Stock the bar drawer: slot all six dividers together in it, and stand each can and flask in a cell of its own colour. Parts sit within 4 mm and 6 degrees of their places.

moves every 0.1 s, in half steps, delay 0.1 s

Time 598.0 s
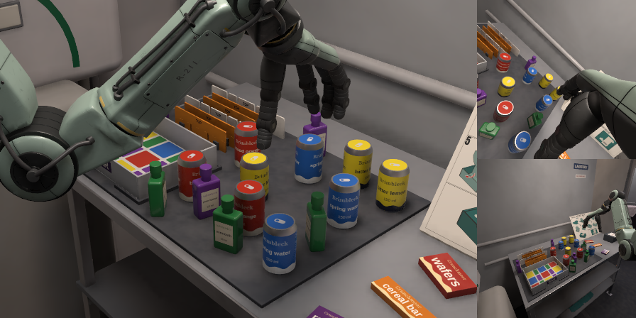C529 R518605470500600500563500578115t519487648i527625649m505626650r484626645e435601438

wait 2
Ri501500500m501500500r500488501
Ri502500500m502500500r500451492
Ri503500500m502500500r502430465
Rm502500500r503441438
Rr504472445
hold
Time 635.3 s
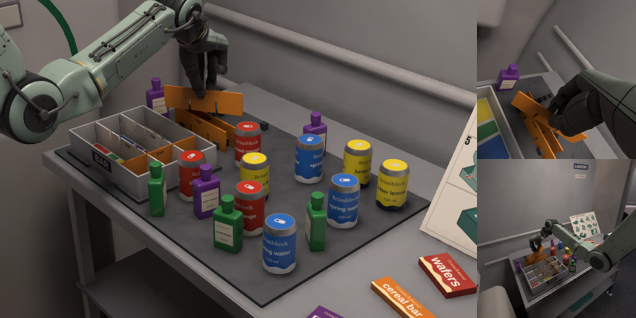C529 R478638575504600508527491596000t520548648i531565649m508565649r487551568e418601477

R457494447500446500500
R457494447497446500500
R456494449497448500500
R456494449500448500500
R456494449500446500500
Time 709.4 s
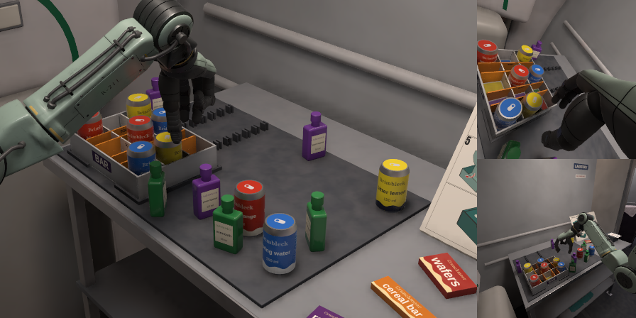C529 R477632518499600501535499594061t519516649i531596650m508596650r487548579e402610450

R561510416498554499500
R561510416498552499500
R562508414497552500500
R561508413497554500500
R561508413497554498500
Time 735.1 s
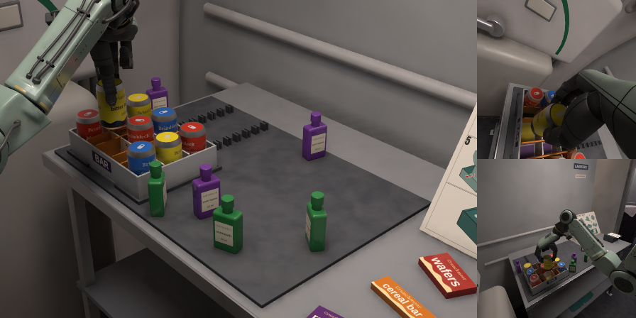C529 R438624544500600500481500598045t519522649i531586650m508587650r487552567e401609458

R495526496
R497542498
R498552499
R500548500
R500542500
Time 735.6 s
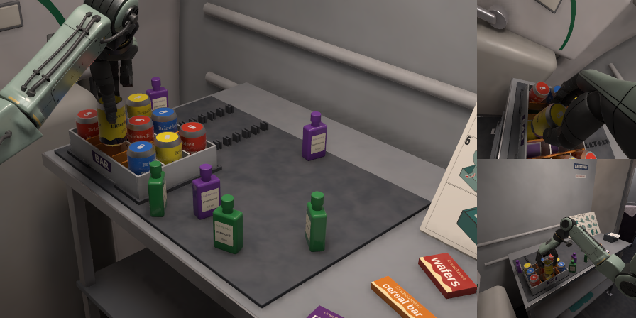C529 R437635543500600500481500598045t519522649i531586650m508587650r487552567e398610453

R500542500
R500544500
R500540500
R498534499t501512498i500494499m499494498
R498524499t500504500i500498500m500498500
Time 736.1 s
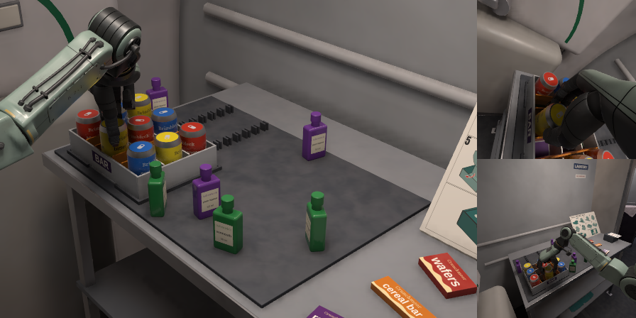C529 R437647543500600500481500598045t519522649i531586650m508587650r487552567e395611450

R500512500t500499500i500501500m500501500
R500504500
Ri500501500m500501500
Rt500499500i500501500m500501500
Rt500498500i500503500m500503500
Rt500494500i500507500m500508500r500499504
Ri500507500r500497507
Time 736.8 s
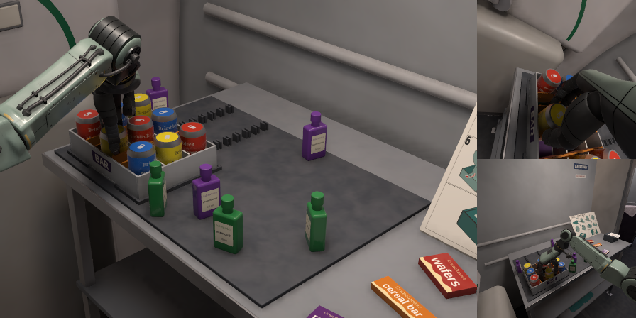C529 R437648543500600500481500598052t519519649i531589650m508590650r487552567e395611450

Rt501498500r500497509
R500494500r500498508
R500466500t500502500
R502438497500502500500t500504500i500498500m500497500r500500503
R510424487500504500500t500507500i500494500m500493500r500500502
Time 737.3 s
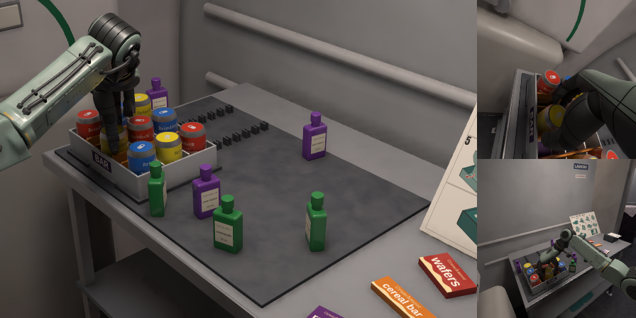C529 R437643543500600500481500598061t519516649i531595650m508596650r487548578e396611451

R518428473500508500500t500509500i500491500m500490500
R533456450500516500500t500511500i500489500m500489500
R547486428499522502500t500511500i500489500m500493500
R555504414499526502500t500505500i500494500m500494500
R562512409498530499500t500503500i499496500m500495500
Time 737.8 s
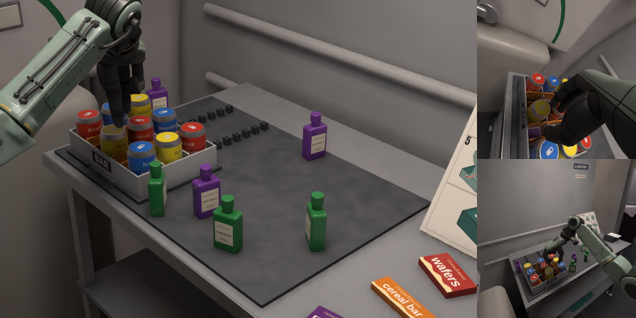C529 R444631533500600501492499600035t520529649i531583650m508584650r487548580e395611449

R562516409497530500500t500501499m500498499
R556516412497528500500t500507498i499495499m500496498r500500498
R546514429498522499500t500501500i500499500m500499500r500501500
R533510450498516499500t500504499i500498499m500497499r500500499
R518506473t501507499i500497499m500496499r500500497
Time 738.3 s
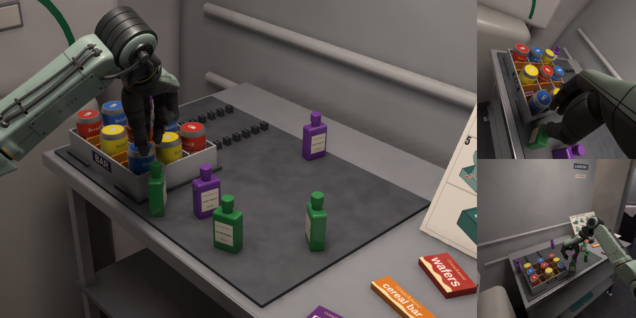C529 R460634508500600501519499598024t520534648i530577650m508578650r487549579e388611443

Rt500499500i500502500m500501500r500500501
hold
Rt499495501
R500502500
R500514500500498500500
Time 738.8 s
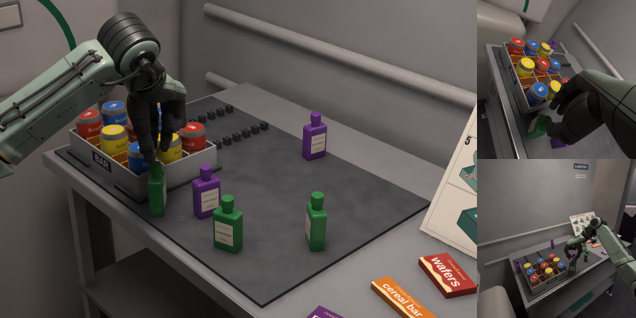C529 R462635506500600500521500598025t519534648i530579650m508578649r487549580e388611443

R500528500500496500500
R500534500
R500532500t500502500i500499500m500499500
R498524499t500505500i500496500m500496500
R498514499
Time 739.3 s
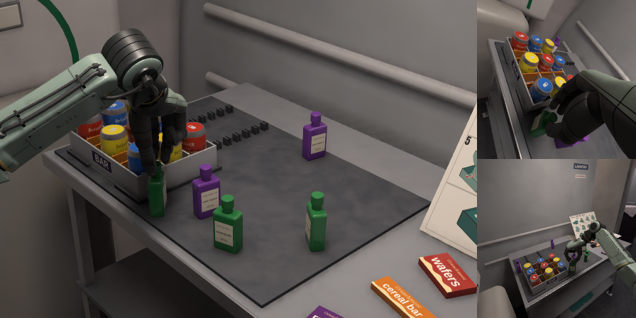C529 R462642506500600500520500598025t519534648i530578650m508578649r487549580e386611442

R500506500t500504500i500496500m500496500
Rt500503500i500496500m500496500
Rt500503500i500496500m500496500
Rt500499500i500496500m500496500
Rt500502500i500499500m500499500r500500499
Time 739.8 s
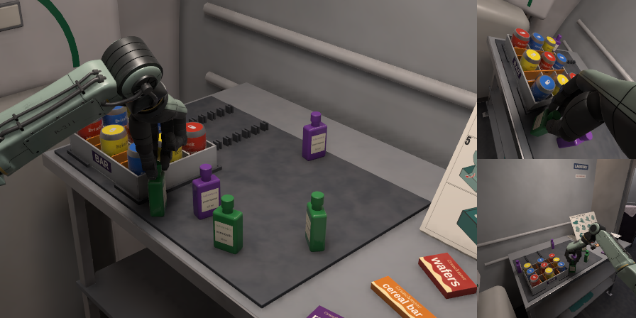C529 R462644506500600500520500598015t520539649i530573650m508573650r487549580e385611442

Rt501507498i500498499m500498499r500500497
Rt501513496i499497498m500497498r500500496
Rt501513496i499495498m499495497
R500494500i499494499m499494498r500500497
R500472500i499493498r500500497
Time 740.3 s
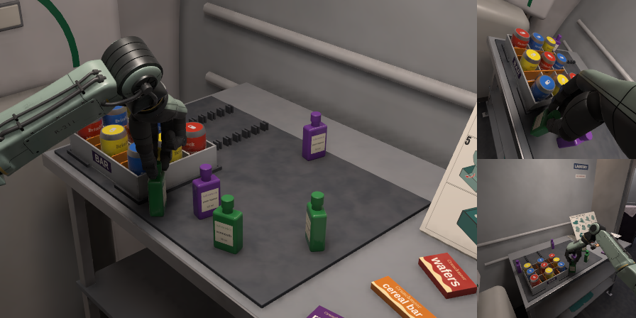C529 R462644506500600500520500598012t520541648i530573650m508572649r487549576e385611442

R499444502r500500497
R498418503500502500500r500500497
R494406508500504500500i499494498r500501497
R486414522500512500500
R475436536499518502500r500501497
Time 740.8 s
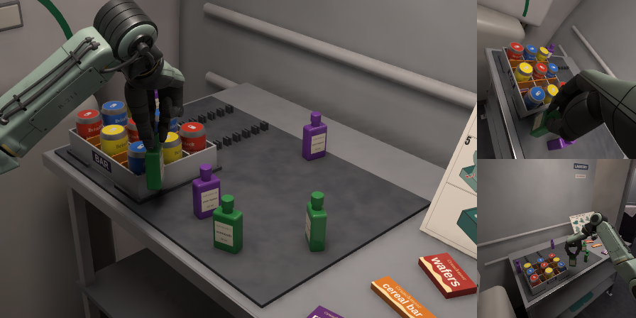C529 R461624508501600500523499597012t520541648i531572650m507571650r487549571e392611445

R465464549499524502500
R459484557502530501500
R457492560503532500500r500501498
R458492559501532498500
R459492557501530498500
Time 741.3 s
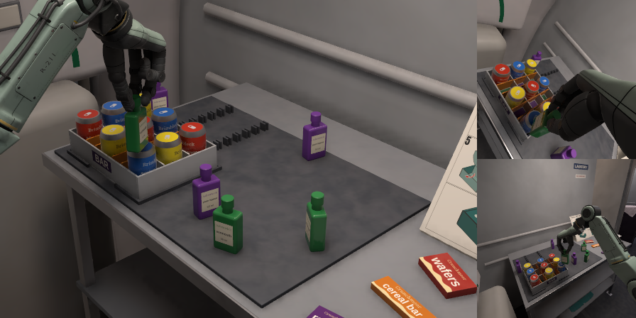C529 R450617522501600500547500588012t520541648i531572650m507571650r487551568e391611445

R459494557503530500500
R458494559503532500500
R457494560502532501500
R456494562502532501500
R455496566503534500500
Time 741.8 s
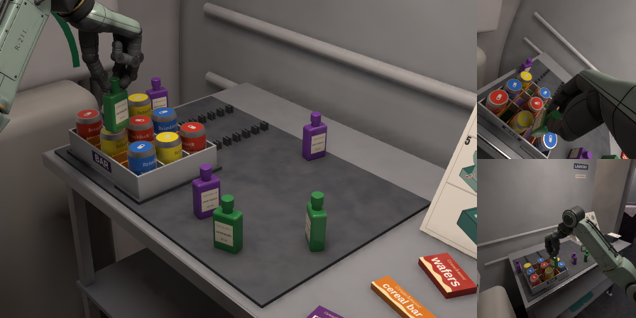C529 R439615538501600500572499570012t520541648i531572650m507571650r487551567e393611453

R456500565503532500500
R464514551500526500500
R475520533500518500500
R489512514502508501500
R498502503
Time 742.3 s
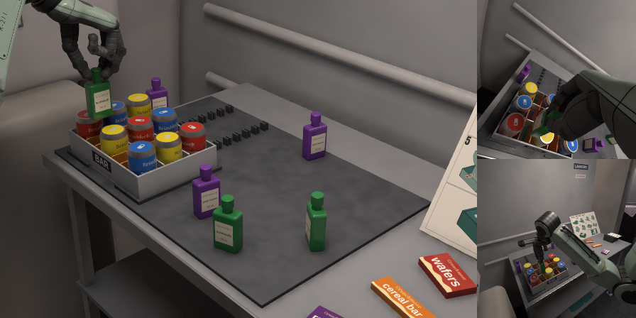C529 R429618552502600501586498550012t520541648i531572650m507571650r487551567e393609462

hold
R501500498500500500500
hold
R500504500t500510497r500501500
R500514500
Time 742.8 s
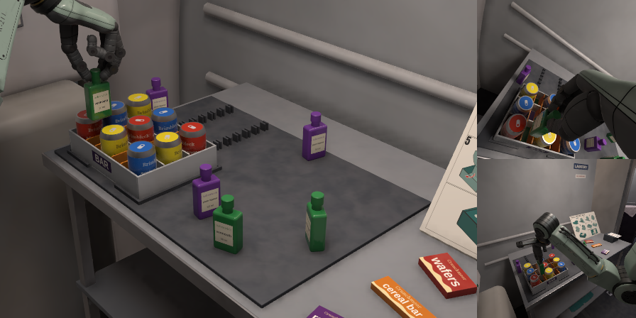C529 R429618552502600501587498550012t520541648i531572650m507571650r487551567e393609462

R500528500
R500544500
R500554500
R500550500
R500542500
